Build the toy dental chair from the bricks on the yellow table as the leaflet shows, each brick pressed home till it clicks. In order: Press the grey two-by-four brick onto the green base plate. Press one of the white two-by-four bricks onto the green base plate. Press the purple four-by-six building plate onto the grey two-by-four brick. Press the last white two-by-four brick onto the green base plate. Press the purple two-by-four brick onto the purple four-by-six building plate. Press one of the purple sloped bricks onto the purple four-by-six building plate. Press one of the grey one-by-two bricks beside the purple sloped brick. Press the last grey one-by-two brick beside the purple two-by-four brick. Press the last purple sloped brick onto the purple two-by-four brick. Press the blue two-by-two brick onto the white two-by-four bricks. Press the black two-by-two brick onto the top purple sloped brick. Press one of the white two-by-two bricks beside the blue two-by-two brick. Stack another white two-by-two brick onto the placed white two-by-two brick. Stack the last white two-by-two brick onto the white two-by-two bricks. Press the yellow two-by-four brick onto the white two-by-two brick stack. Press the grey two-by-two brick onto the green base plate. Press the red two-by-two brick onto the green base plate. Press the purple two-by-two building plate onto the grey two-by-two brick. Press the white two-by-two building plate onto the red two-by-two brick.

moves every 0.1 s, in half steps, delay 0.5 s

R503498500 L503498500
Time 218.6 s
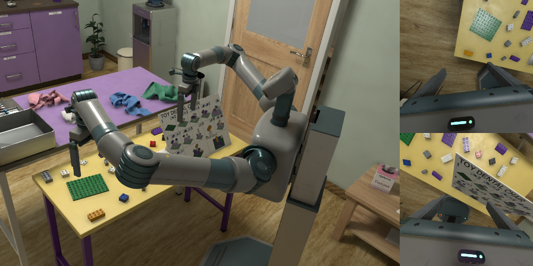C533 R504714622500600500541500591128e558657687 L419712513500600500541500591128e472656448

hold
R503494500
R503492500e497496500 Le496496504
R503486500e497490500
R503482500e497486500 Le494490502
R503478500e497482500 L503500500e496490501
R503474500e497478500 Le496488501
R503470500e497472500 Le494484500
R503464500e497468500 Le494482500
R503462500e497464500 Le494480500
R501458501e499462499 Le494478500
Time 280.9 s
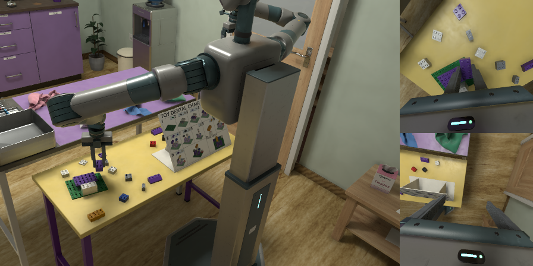C533 R557670724500600500572500569128e640619720 L407767579500600500597500525031e404653509

hold
hold
hold
hold
L503498500
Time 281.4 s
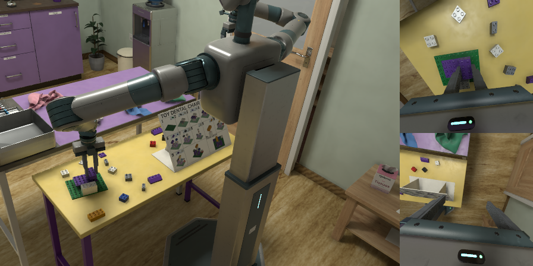C533 R557670724500600500572500569128e640619720 L401771570500600500586500550031e407652502

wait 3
L503510500
L504518499500498500500
L504512496
L503500495
L503500495
L504502499
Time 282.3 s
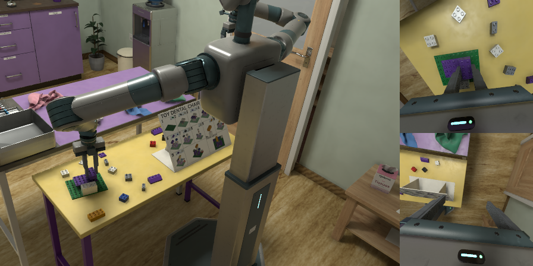C533 R557670724500600500572500569128e640619720 L401771571500600500586500550031e407652502

L503500503
L500500506
L497500500
L496500496
L502500493
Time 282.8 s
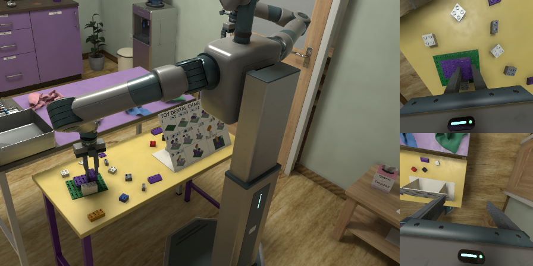C533 R557670725500600500572500569128e640619720 L402772570500600500586500551031e407653503

L509500498
L504500502
L498502504
L497510503
L500518500
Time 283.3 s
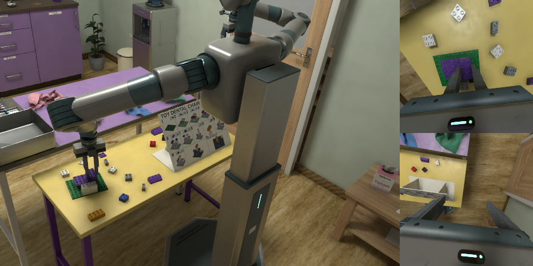C533 R557670725500600500572500569128e640619720 L402772570500600500586500551031e407653503

L500528497
L500534497
L500532497
L500528497
L500518497
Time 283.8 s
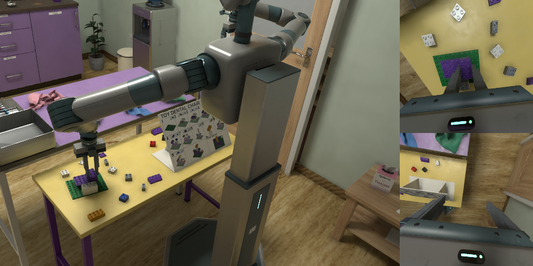C533 R557669724500600500572500569128e640619720 L402772571501600500586500551031e407653503

L500506497
L500502497
hold
hold
hold
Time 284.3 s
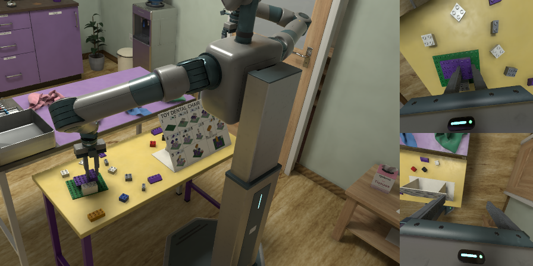C533 R558670725500600500572500569128e640619720 L402773571500600500586500551031e407654504

hold
hold
L501502499500500500510
hold
hold
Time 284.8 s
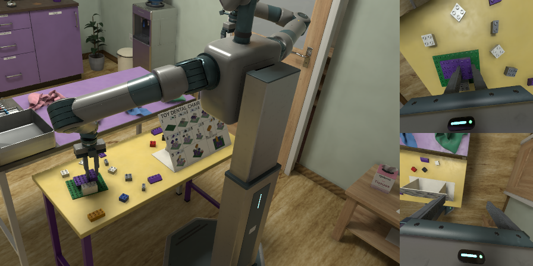C533 R557670725500600500572500569128e640619720 L402773571500600500586500551031e407654503

hold
L500492500
L500480500
L506462500
L514446501
L539444505500500500540e500474484
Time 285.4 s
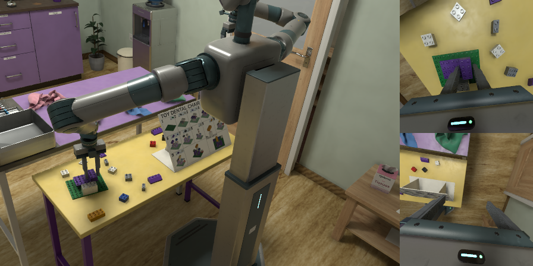C533 R557670724500600500572500569128e640619720 L402774570500600500586500551041e407654503

L572456509500498500540e499486496
L603474513500498500540
L624488519500496500511
L635504519
L636516521501496499500
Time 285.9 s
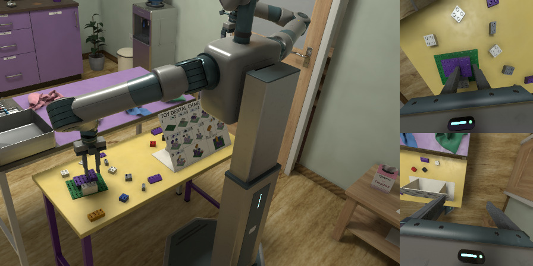C533 R557669724500600500572500569128e640619720 L403769571500600500586500551041e407652501

L638528520
L638532520501496499500e501570561
L638534520
L636532521500496500500
L632532519
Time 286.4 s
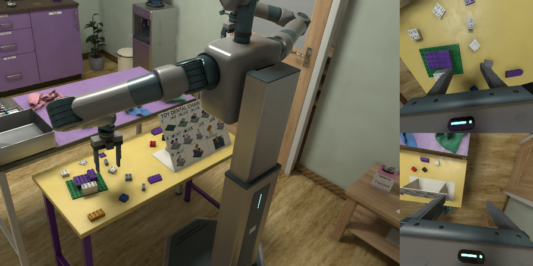C533 R557669724500600500572500569128e640619720 L423763574499600500585501553084e407653502

L625530517
L607526515501498499500
L577518512
L548510506e512532532
Le504512520
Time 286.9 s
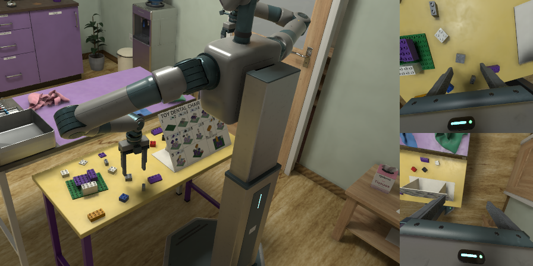C533 R557670725500600500572500569128e640619720 L451770578500600500584500555084e408668514

L510502499
hold
hold
hold
hold
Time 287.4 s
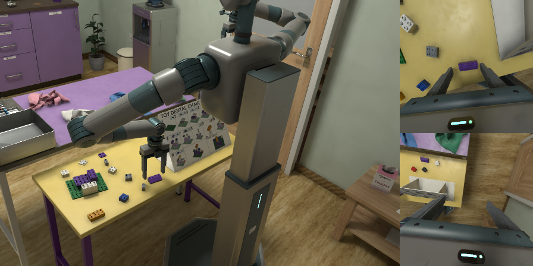C533 R557670725500600500572500569128e640619720 L472775581500600500583500556084e413684525

hold
L499500499
L497500497
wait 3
L500512500500498500500
L500524500
L500530500
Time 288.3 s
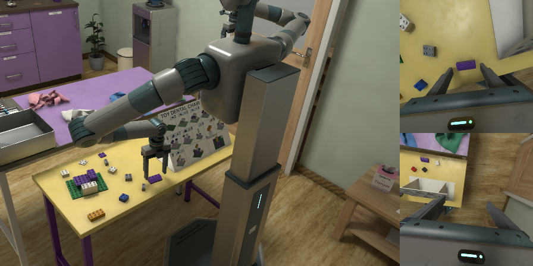C533 R557670725500600500572500569128e640619720 L473775581500600500583500556084e413684526

L500528500
L501518499
hold
hold
hold
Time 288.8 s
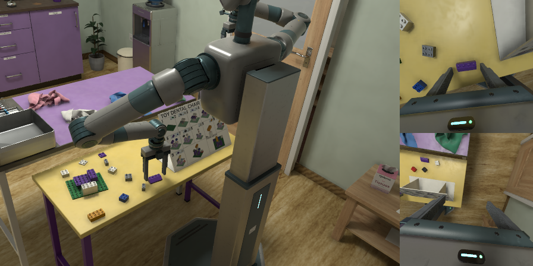C533 R557670725500600500572500569128e640619720 L473778581500600500582500557084e413685526

L501500499500500500460
L499500499500500500460
L499500499500500500460
L499498499500500500490
L501496499500500500490
L499486499500502500490
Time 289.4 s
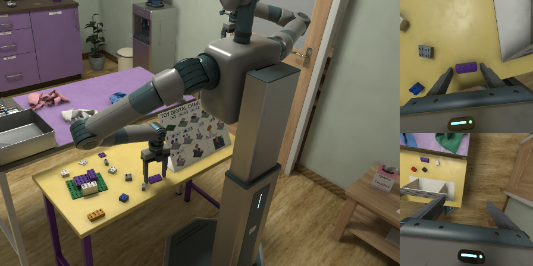C533 R557670725500600500572500569128e640619720 L473781581500600500582500557084e414686526

L495472497500504500500
L471456491500516500500
L444446485500530500500
L413442478500548500500
L390444472500560500500e458384446
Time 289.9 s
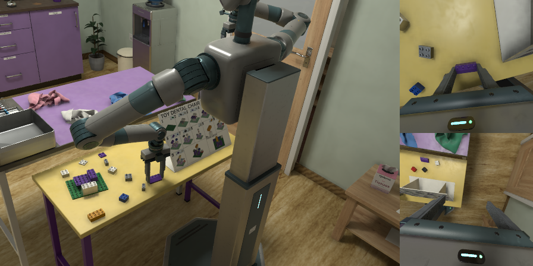C533 R557670725500600500572500569128e640619720 L473781581500600500582500557063e414686526

L374452467500570500500
L366460467500574500500
L363466466500576500500
L362468468500576500500
L362470468499578501500
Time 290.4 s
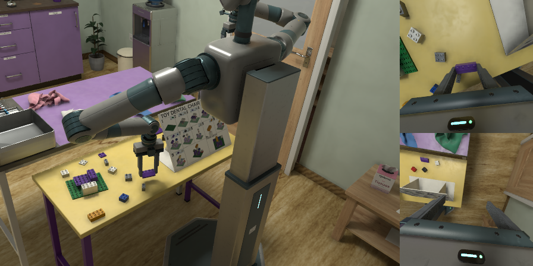C533 R557670725500600500572500569128e640619720 L462771579500600500592500539063e409676522

L362472468500578503500
L360480466500578503500e505444463
L360488466501578501500
L363498466500578500500
L370510468500574500500
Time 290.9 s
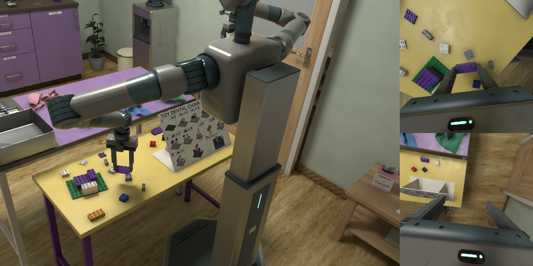C533 R557670724500600500572500569128e640619720 L434763573501600500599499486063e405653507

L388532474500564503500
L411550478500552503500
L440552484500536503500
L461540489501524501500
L479522495
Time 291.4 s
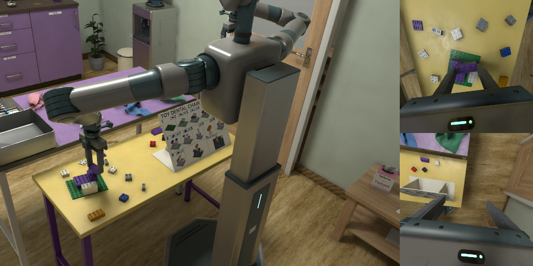C533 R557670724500600500572500569128e640619720 L405761566501600500576499435063e406642499

hold
hold
L501500499
hold
hold
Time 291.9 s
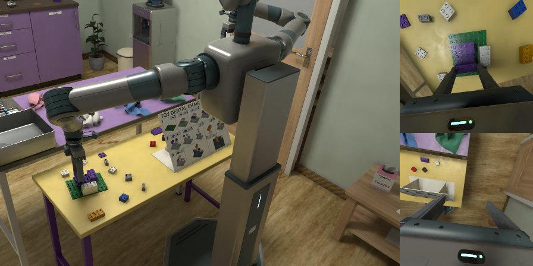C533 R557670725500600500572500569128e640619720 L389770563500600500552500415063e405644502

hold
hold
L503496500
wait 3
L501508501
L500516500
L499512499500502500500
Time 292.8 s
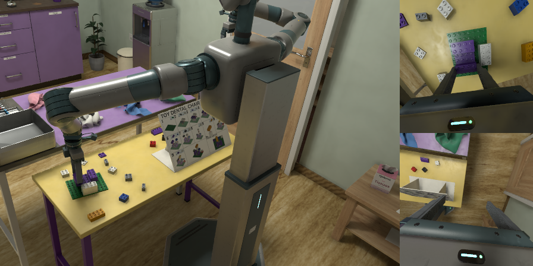C533 R557670724500600500572500569128e640619720 L388771562500600500551500414063e405644503

L499500496
L502500496
L504502499500500500500
L504500504
L502498506
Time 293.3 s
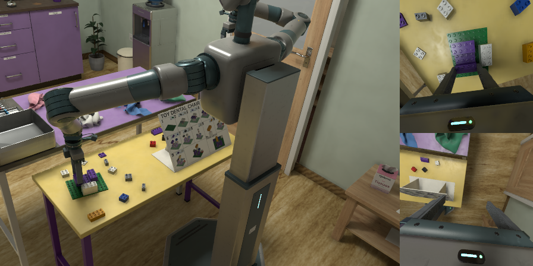C533 R557670724500600500572500569128e640619720 L388772563500600500551500414063e405645503

L499498501
L498500494
L503498492
L510498496
L505498503
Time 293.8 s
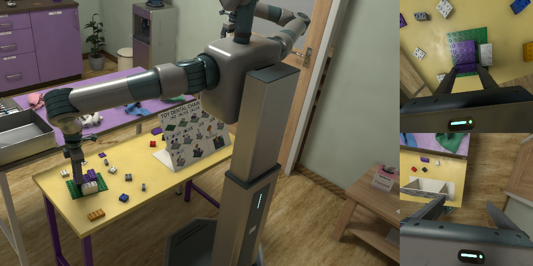C533 R557670724500600500572500569128e640619720 L388772563500600500551500414063e405645504

L498500507
L496508504
L499518499
L502526496
L502534496
